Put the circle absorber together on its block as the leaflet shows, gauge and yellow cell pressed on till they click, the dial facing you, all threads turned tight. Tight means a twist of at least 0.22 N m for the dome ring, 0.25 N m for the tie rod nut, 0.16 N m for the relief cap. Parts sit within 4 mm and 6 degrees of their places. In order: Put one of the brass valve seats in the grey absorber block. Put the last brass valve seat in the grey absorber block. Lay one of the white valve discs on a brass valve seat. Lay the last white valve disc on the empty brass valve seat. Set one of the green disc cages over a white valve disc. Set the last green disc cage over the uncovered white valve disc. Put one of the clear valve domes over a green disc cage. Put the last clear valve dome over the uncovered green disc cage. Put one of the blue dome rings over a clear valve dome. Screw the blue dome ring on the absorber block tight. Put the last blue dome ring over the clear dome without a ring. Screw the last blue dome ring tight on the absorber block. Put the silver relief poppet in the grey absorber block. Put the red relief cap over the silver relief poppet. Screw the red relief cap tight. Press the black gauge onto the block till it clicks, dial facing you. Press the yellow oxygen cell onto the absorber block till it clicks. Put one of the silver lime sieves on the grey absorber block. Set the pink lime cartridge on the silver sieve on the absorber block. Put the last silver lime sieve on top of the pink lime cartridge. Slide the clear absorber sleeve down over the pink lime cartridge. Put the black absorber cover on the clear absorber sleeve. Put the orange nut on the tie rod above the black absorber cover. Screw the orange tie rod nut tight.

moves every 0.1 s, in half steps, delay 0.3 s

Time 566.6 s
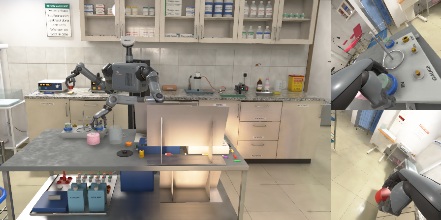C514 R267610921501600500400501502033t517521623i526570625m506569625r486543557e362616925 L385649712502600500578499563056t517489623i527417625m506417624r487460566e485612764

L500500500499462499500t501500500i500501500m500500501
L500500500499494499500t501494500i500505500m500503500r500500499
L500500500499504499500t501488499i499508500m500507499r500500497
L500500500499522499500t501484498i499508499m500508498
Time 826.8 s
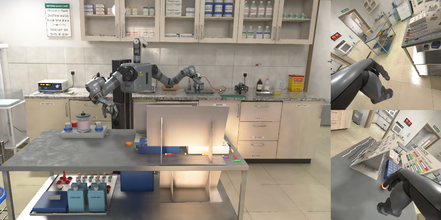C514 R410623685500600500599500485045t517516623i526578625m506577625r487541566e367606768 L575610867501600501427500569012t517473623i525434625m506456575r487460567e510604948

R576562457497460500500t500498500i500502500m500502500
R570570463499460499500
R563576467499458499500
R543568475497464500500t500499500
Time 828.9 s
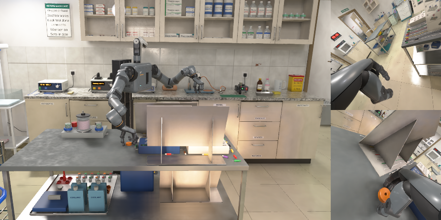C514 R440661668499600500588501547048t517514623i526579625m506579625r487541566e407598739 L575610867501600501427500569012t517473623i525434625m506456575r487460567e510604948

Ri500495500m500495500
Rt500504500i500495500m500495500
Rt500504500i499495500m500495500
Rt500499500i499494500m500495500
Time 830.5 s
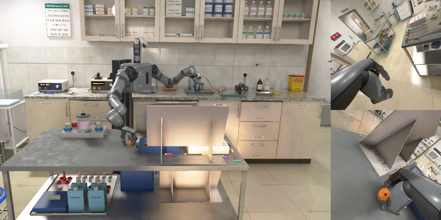C514 R440661668499600500588501547029t516523623i525569625m506567625r487541561e407598739 L575610867501600501427500569012t517473623i525434625m506456575r487460567e510604948

R477450539500542500500r500501498
R465454556500550500500
R458460569501552499500
R454468576500554497500
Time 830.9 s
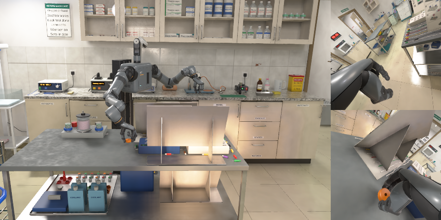C514 R439654671499600500595501532029t516523623i525569625m506567625r487542558e391604747 L576610867501600501427500569012t517473623i525434625m506456575r487460567e510604948

R451476579501554499500
R451478579501554499500
R454478579501554499500
R459478567501546501500
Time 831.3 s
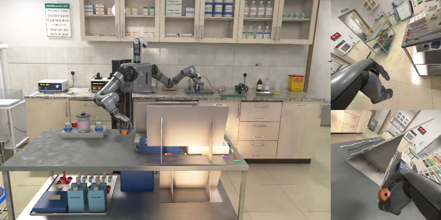C514 R430645687500600499600500493029t516523623i525569625m506567625r486542556e370611769 L575610867501600501427500569012t517473623i525434625m506456575r487460567e510604948

R468480550501536501500
R483488528501522499500
hold
hold
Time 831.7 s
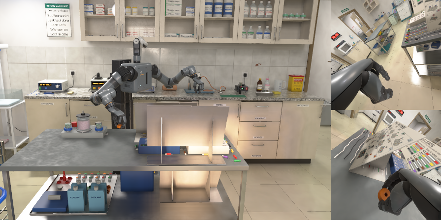C514 R420640702499600499590500457029t516523623i525569625m506567625r486542556e362614791 L575610867501600501427500569012t517473623i525434625m506456575r487460567e510604948

hold
hold
R500498503
R500490503e503494500 L500492500e500490500
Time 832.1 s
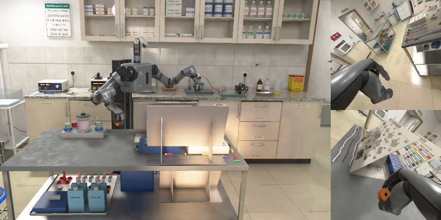C514 R419639704500600500587500451029t516523623i525569625m506567625r486542556e362614793 L575610867501600501427500569012t517473623i525434625m506456575r487460567e510604948

R500480500e503484500 L500480500e500480500
R499472499e501470499 L500470500e500470500
R500462500e501462499 L500460500e500462500
R500452500e500456497 L500452500e503456500
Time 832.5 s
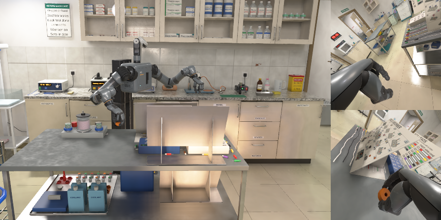C514 R419638705500600500587500451029t516523623i525569625m506567625r486542556e362612793 L575609867501600501427500569012t517473623i525434625m506456575r487460567e510602948

R500448500e499456496 L500448500e504454499
R500454500e499458499 L500454500e503458500
R500460500e500460500 L500460500e500460500
R500460500e500460500 L500462500e499460501
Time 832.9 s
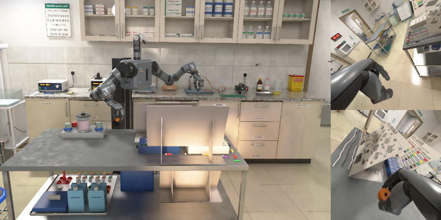C514 R419628705500600500587500451029t516523623i525569625m506567625r486542556e362603792 L575599867501600501427500569012t517473623i525434625m506456575r487460567e511592948

R500458500e500460500 L500460500e500460500
R500460500e500460500 L499460501e500462500
R500460500e500460500 L500460500e500462500
R500462500e500460500 L500462500e500462500
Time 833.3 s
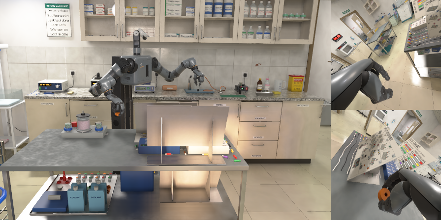C514 R419619705500600500587500451029t516523623i525569625m506567625r486542556e362594792 L575590867501600501427500569012t517473623i525434625m506456575r487460567e511583948

R500460500e500460500 L500460500e500460500
R500462500e500460500 L500462500e499460501
R500462500e500460500 L500460500e500460500
R499460501e500460500 L500460500e500460500
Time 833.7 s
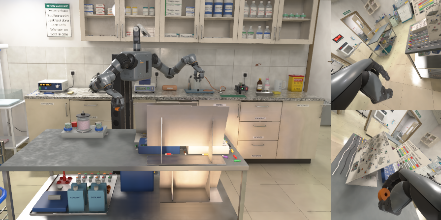C514 R419610705500600500587500451029t516523623i525569625m506567625r486542556e362585792 L575581867501600501427500569012t517473623i525434625m506456575r487460567e511575948

R499460501e500460500 L500460500e500460500
R500460500e500460500 L500460500e500460500
R500460500e501460499 L500460500e500460500
R500460500e501460499 L500462500e499460501
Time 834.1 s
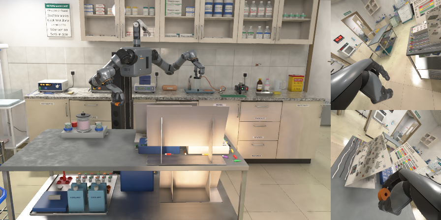C514 R419603705500600500587500451029t516523623i525569625m506567625r486542556e362579792 L575573867501600501427500569012t517473623i525434625m506456575r487460567e511568948

R500460500e500460500 L500460500e500460500
R500462500t503514498e500460500 L500462503e497462500
R500470500e503462503 L500470500e494464500
R500482500e503472503 L500482500e496474501
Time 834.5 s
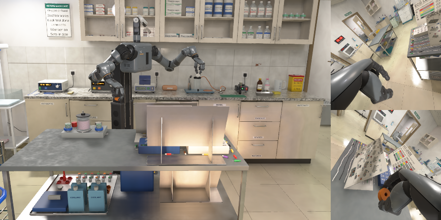C514 R419593705500600500587500451029t516523623i525569625m506567625r486542556e362568792 L575563867501600501427500569012t517473623i525434625m506456575r487460567e511557948

R500492500 L500492500
hold
L500498500
hold
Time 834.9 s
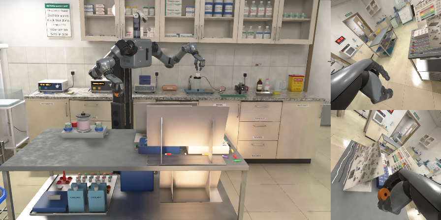C514 R419587705500600500587500451029t518523624i526569625m506567625r486542556e362562793 L575558867501600501427500569012t517473623i525434625m506456575r487460567e510551948

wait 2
B500500496
Rt501514497 B500500488
B500500478
B500500468
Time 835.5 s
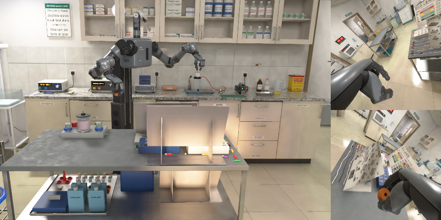C514 R419587705500600500587500451029t518523624i526569625m506567625r486542556e362562793 L575558867501600501427500569012t517473623i525434625m506456575r487460567e510551948

R497500500 L499498496 B500500460
B500500452
R497500500 B500500446
B500500439
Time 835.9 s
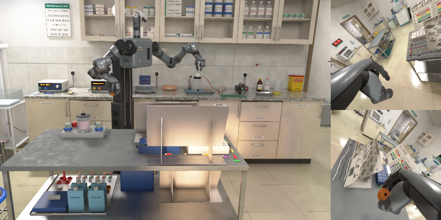C514 R407587706500600500583500445029t517523624i526569625m506567625r486542556e356562799 L576558856501600501433500574012t517473623i525434625m506456575r487460567e518551940

B500500434
R499498501 B501500429
L499500499 B501500426
B501500421
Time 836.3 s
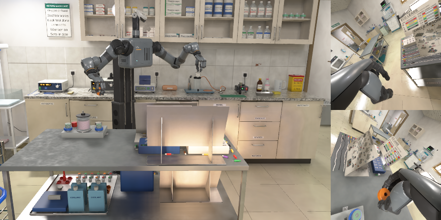C514 R380587712500600500573500431029t517523624i526569625m506567625r486542556e346562813 L572558830501600501447500585012t517473623i525434625m506456575r487460567e530551922

B501500419
R499500501 B501500419
R499500501t500514497 B501500419
B501500420
